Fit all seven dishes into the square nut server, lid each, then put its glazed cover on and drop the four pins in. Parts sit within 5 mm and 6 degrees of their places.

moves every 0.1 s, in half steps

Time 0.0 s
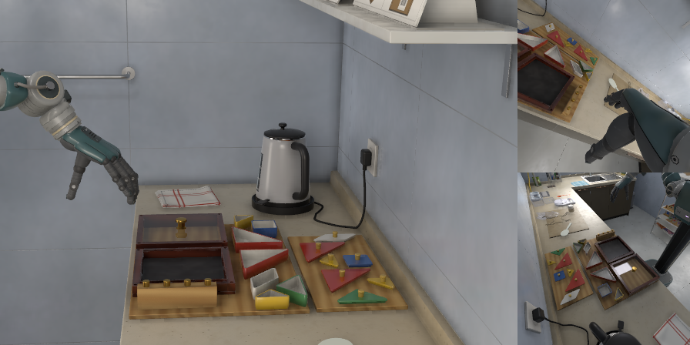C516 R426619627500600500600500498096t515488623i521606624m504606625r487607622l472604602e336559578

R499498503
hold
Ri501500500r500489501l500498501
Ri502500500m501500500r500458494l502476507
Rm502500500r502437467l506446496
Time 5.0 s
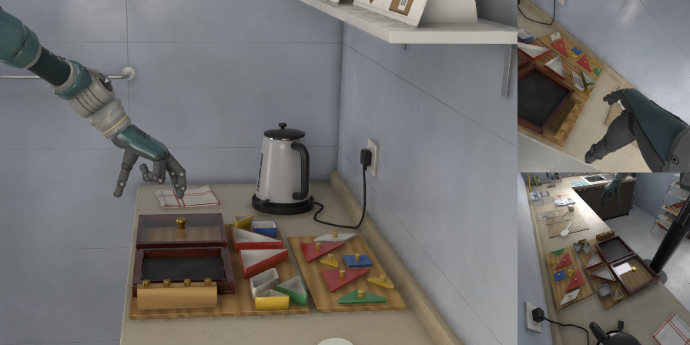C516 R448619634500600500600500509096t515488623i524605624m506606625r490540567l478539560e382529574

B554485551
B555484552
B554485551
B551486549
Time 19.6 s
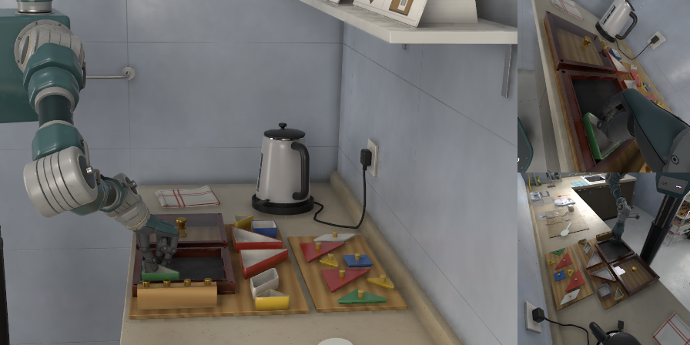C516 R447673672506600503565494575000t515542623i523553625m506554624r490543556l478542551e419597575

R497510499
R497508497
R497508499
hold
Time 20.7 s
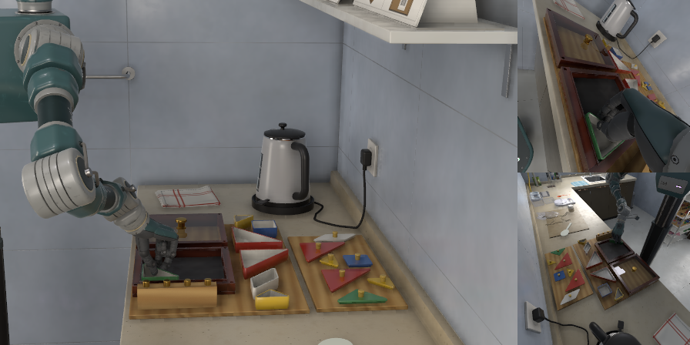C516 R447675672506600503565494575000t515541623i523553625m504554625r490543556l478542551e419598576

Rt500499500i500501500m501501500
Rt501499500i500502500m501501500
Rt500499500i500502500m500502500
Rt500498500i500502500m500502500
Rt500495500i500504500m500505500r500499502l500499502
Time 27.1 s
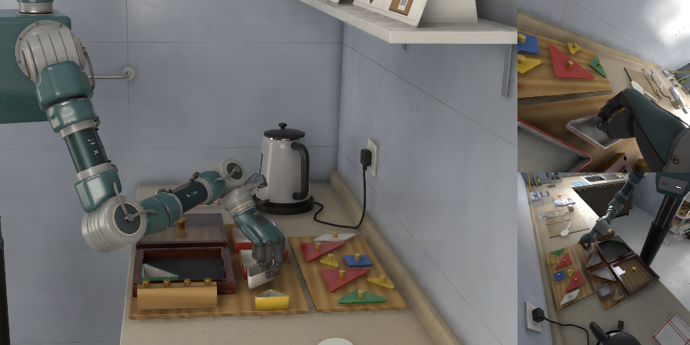C516 R508674669503600498577496436000t515543624i521555625m506553625r490540563l479539557e432633623

R496460502i497478488r500500497
R498462501r500500497l501501498
R498472501i495479489r500500497l500500498
Rm497479487r500500497l500500498
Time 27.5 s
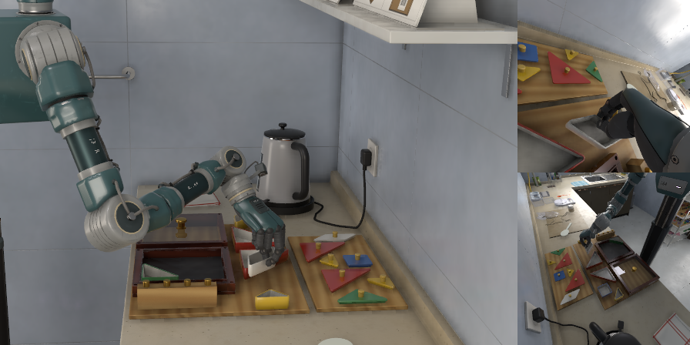C516 R508667669503600498577496436000t516543624i523554625m507554625r490540560l479540555e433632623

hold
Rr500501498l500501498
hold
hold
Rr499501498l500501499
R496498502
hold
Rr500502499l500501499
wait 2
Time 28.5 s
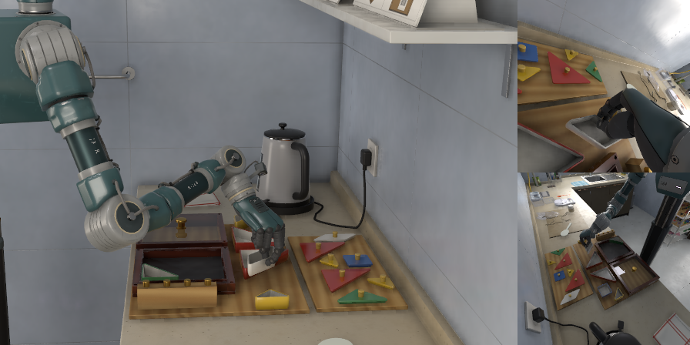C516 R508667669503600498577496436000t516543624i523555625m507554625r490543556l478542551e433632623

R481492506500494500500
R462484512500486500500
R440484517500476500500
R423488524500468500500e470494459
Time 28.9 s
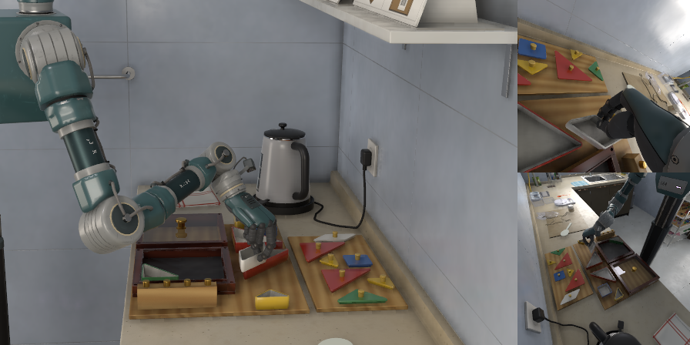C516 R501665671504600499582496443000t516543624i523555625m507554625r490543556l478542551e430632619

R402492530498460501500e462492451
R387492535497454499500e458488446
R377496538499450498500e454486448
R375498539500450500500e458484451
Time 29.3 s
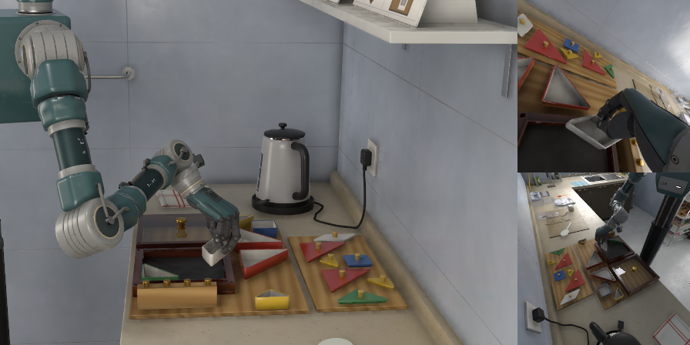C516 R480664677505600499596495471000t516543624i523555625m507554625r490543556l478542551e422630609

R375500539500450500500e462484455
R381500537500452500500e467484462
R398502532500458500500e472486470
R419504525500468500500e480490478
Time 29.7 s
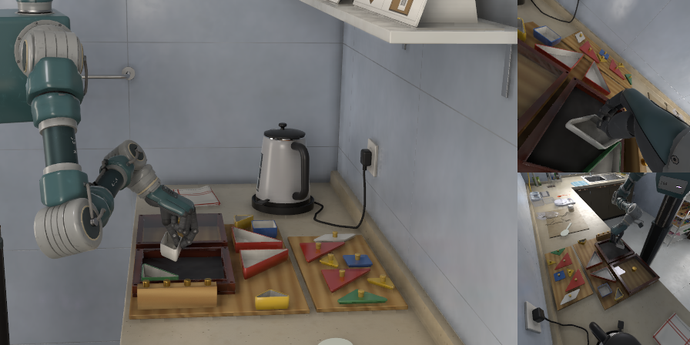C516 R456664684506600500600494504000t516543624i523554625m507554625r490543556l478542551e415627602

R444508517500478500500
R463508511500486500500
R482510508500492500500
R493510503
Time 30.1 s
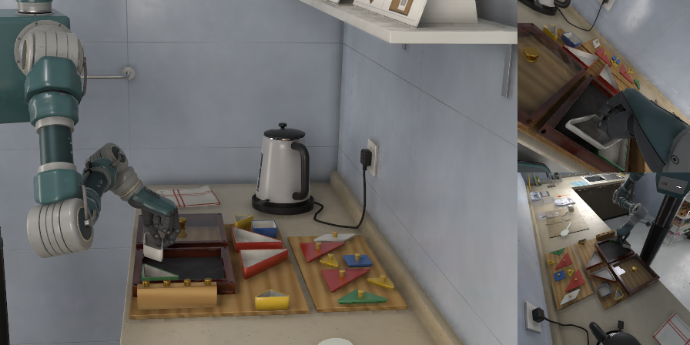C516 R448665687506600500599494515000t516543624i523554625m507554625r490543556l478542551e412627600

R499508503
R499502503501500502500
hold
hold
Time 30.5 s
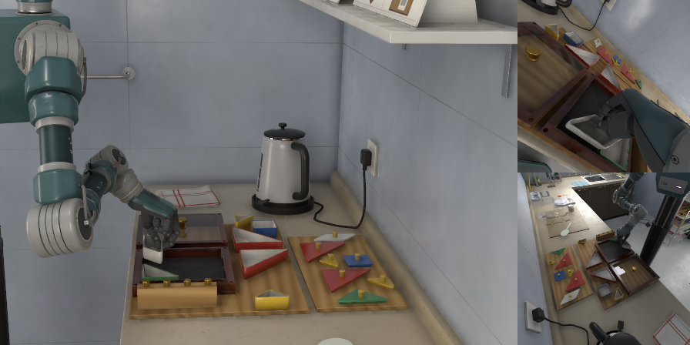C516 R448666687505600501599495516000t516543624i523555625m507554625r490543556l478542551e412627600

hold
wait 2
R500502500499500498500
R500504500
R500508500
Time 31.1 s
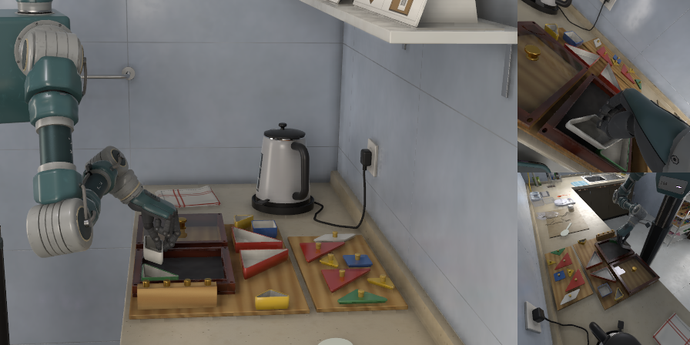C516 R448667687506600501599494516000t516543624i523555625m507554625r490543556l478542551e412626600

R498510501t505540475
R498512501
R498512501
R499512503502500499500
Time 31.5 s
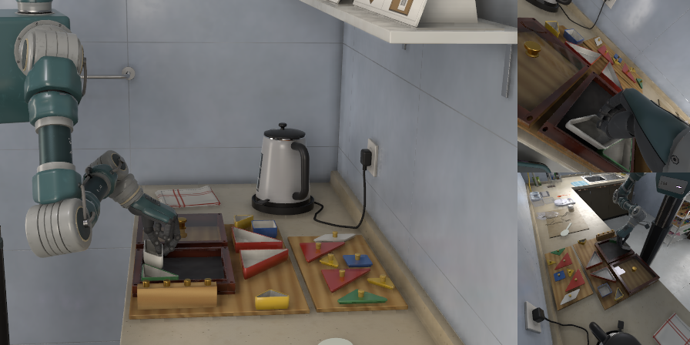C516 R448670687506600501598494516000t516543624i523554625m507554625r490543556l478542551e412626600

R499512503
R498512501
R498512501
R498510501
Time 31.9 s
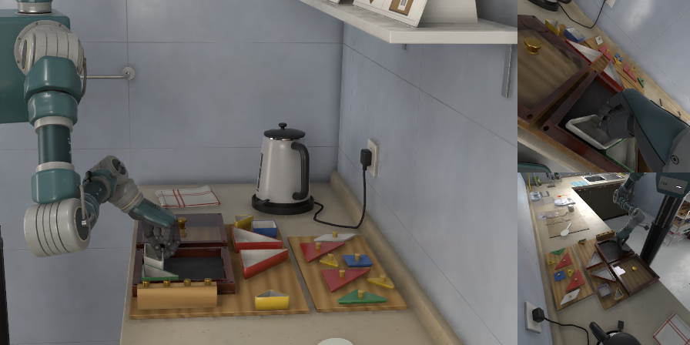C516 R448672687506600501598494516000t516543624i523554625m507554625r490543556l478542551e411626599

R498510501
R496512502
R496512502
R496510500
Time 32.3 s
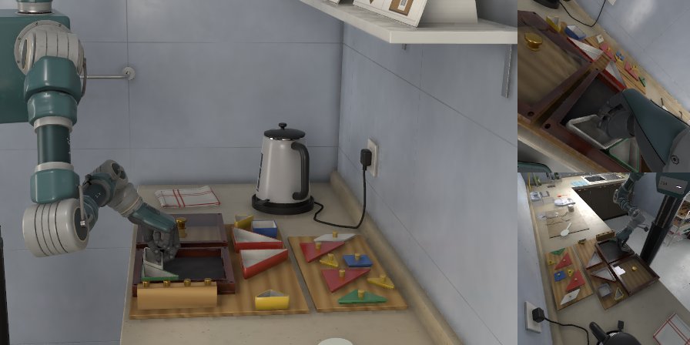C516 R448674687506600501598494516000t516543624i523554625m507554625r490543556l478542551e411626599

R496506500
R498504501
R499502503
hold
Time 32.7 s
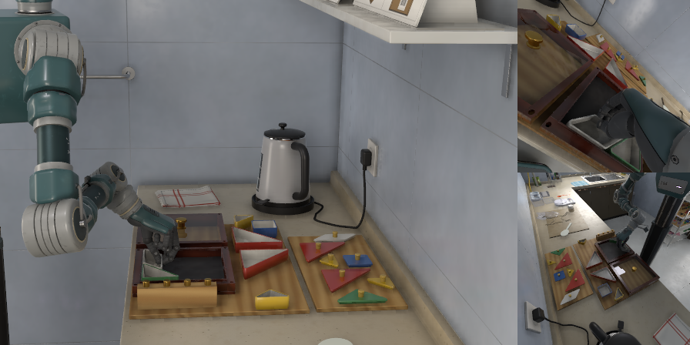C516 R448675686506600501598494516000t516543624i523554625m507554625r490543556l478542551e410626599

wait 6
R501502502
hold
hold
hold
Rt501522490i498489495m499489494
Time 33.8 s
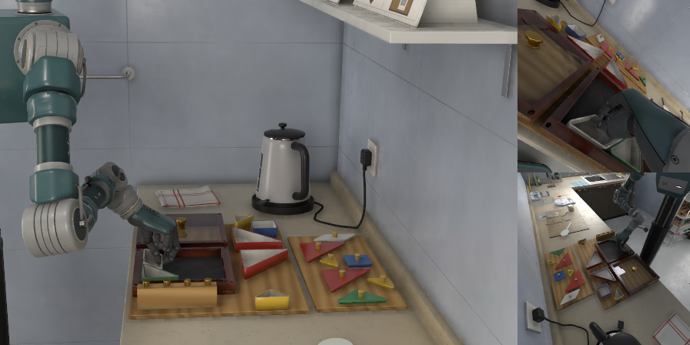C516 R448675687506600501598494516000t516543624i523554625m507554625r490543556l478542551e410626599

Rt499500500i500499500m500499500
Rt500499500i500501500m500501500
R498502501t500499500i500502500m499502500
Rt500499499i500502499m500502499
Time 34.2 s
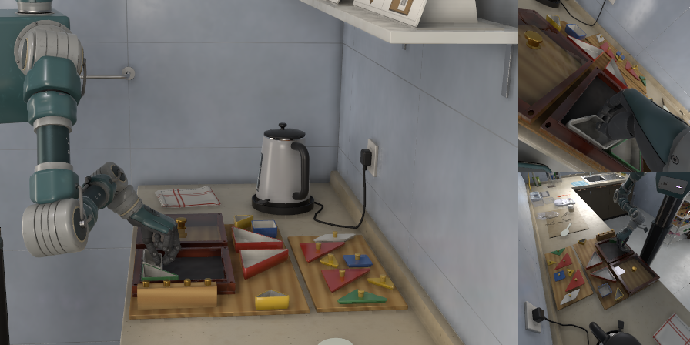C516 R448675687506600501598494516002t516540625i523557625m507556625r490543556l478542551e410626599

Rt500499499i500503500m500503500
Rt500492499i500507500m500506500r500498504l500498503
Rt500493500i500505500m499504500l500499503
Rt500495500i500501500r500498507l501497504
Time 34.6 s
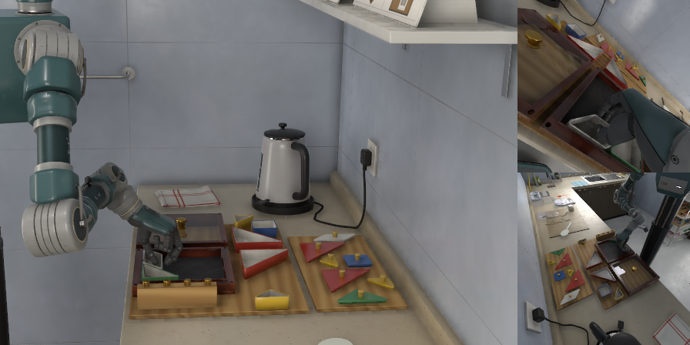C516 R448676686506600501598494516013t515533624i523562625m506561625r490541559l478541553e410626599

Rr500500504l501499505
R499488503m500501500r500500504l500500503
R499470503l500500503
R510458513r500500502e517504510
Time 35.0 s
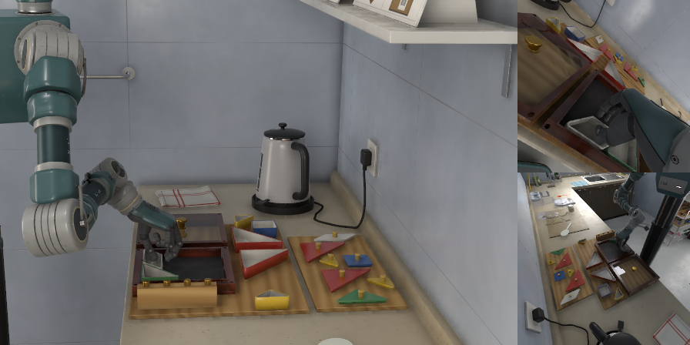C516 R448672687506600501598494516014t516533624i523561625m506562625r490541564l478539558e410626599

R530460531e530516531
R554472556498502501500r500499501l501500501e541532561
R576486577r500499501e547538587
R590494590l500500501e555536600
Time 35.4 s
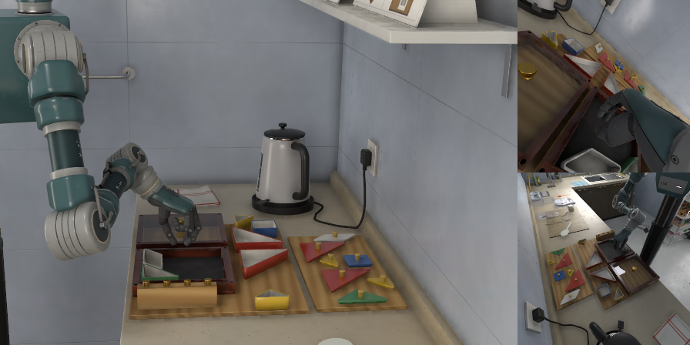C516 R460667699506600501599494515014t516533624i523561625m506562625r490540566l479539559e418632611

R593498593501502502500e559526603
R593498593e560516603
R591498592500504500500e559506603
R593500591e556498602
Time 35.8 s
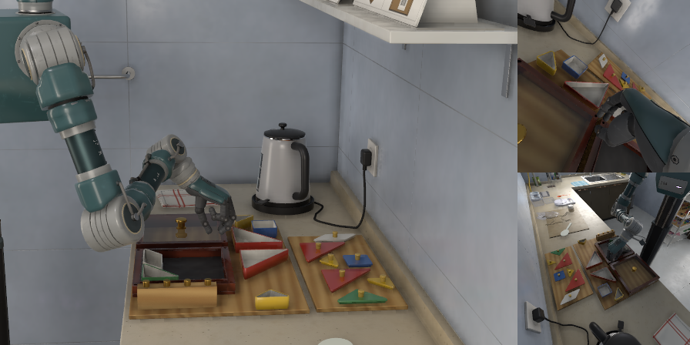C516 R479667718504600500599496513014t516533624i523561625m506562625r490540566l478539560e430636632

R593502591500502500500e555490600
R593502593502502499500e555482600
R591504592502504499500e551474602
R590504590e549466601
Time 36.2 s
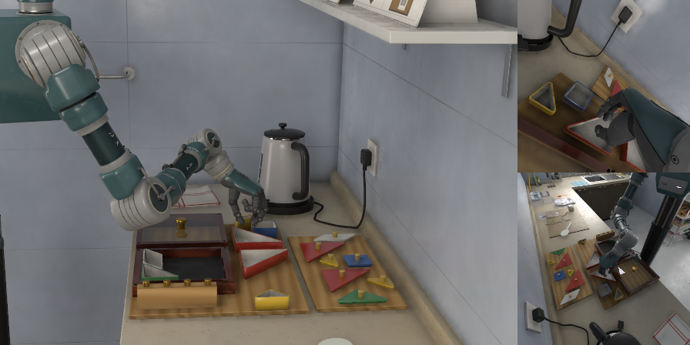C516 R498668737503600500599497511014t516533624i523561625m506562625r490540566l478539560e441632653

R586506586500502500500e545458598
R571508572
R553508554e531462563
R533510532501502497500e526470537
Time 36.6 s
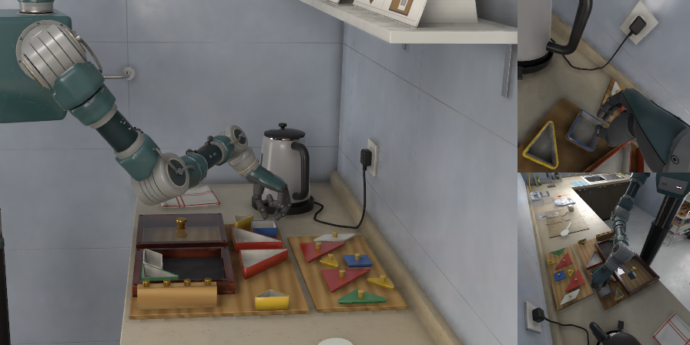C516 R512670750503600500599497511014t516533624i523561625m506562625r490540566l478539560e449624671

R517512515e520478517
R506512504e511488506
hold
hold
hold
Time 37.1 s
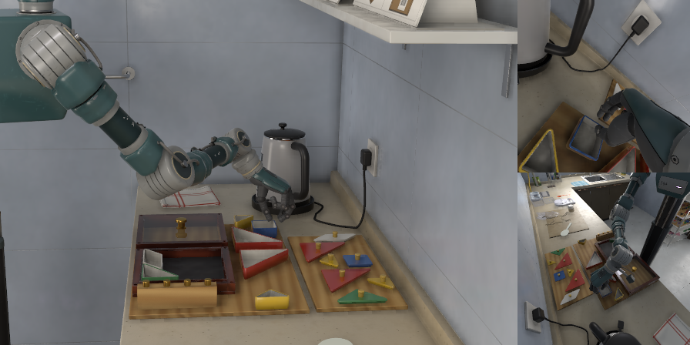C516 R514672752504600500599496510014t516533624i523561625m506562625r490540566l478539560e451621673

R498500501
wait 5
R497498499
hold
hold
hold
R497512499
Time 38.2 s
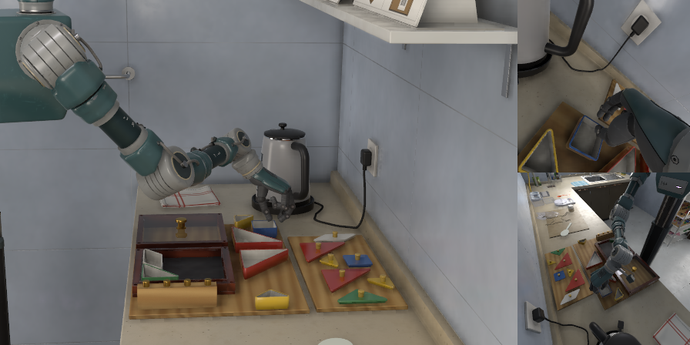C516 R514672751504600500599496510014t516533624i523561625m506562625r490540566l478539560e451621673

R497524499
R496528500501502502500
R496522502
R497514499
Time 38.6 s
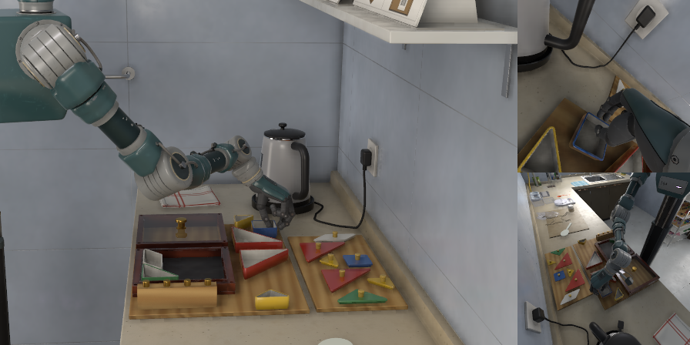C516 R514677751503600501600497509014t516533624i523561625m506562625r490540566l478539560e450622674

hold
hold
Rt499501500i500498500m500498500
Rt499503500i500496500m500495500
Ri500496500
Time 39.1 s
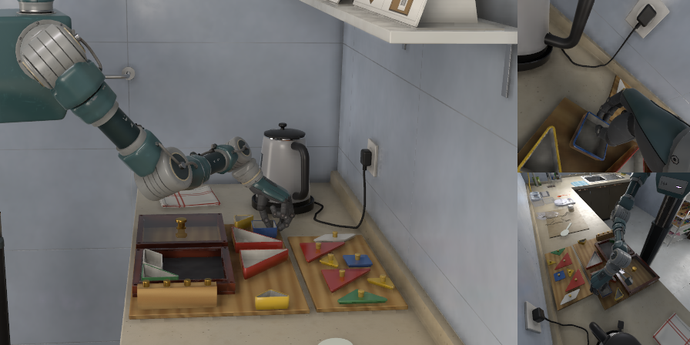C516 R514677751503600501600497509011t515534624i523559625m506560625r490540566l478539560e450622674

Rt500503501i500496500m500495500
Rt500503501i500496500m500495500
Rt500504500i500495500m500495500
Rt500505500i500495500m500495500
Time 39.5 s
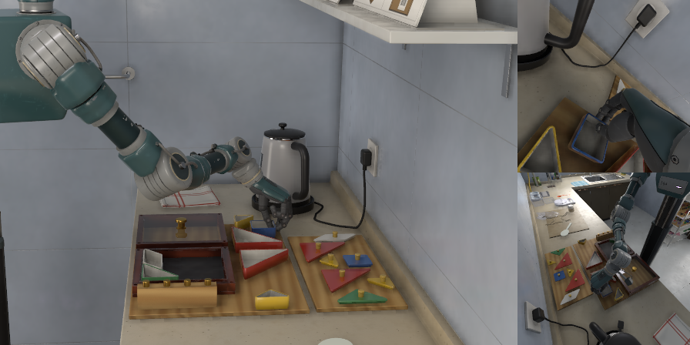C516 R514677751503600501600497509002t515537625i524554625m506554626r490540566l478539560e450622674

Rt500503500i500497500m500499500
Rt502517493i498493496m499493495r500500499l501500499
Rt504533483i496485492m499485490r500500497l501500497
R496498502t507542473i495480488m498480486
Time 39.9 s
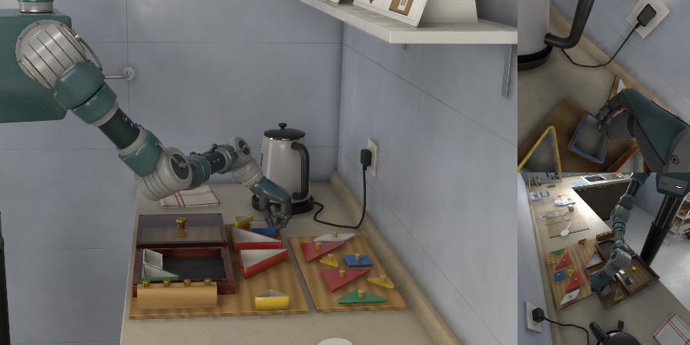C516 R514677751503600501600497509000t515540624i524552625m505552625r490540565l479539559e450622674

R498488501t507541474m499480487r500500497l501500497
R498478501t507540475i494480489r500500497
R498466501i495479489r500500497l500500498
R498460501r500500497l500500498
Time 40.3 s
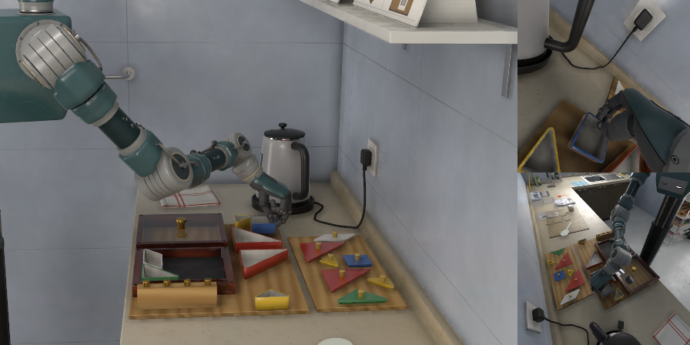C516 R514674751503600501600497509000t516541624i524552625m507552624r490540561l479539555e451622673

R498460501
R498468501r500501497l500501498
R498480501
hold
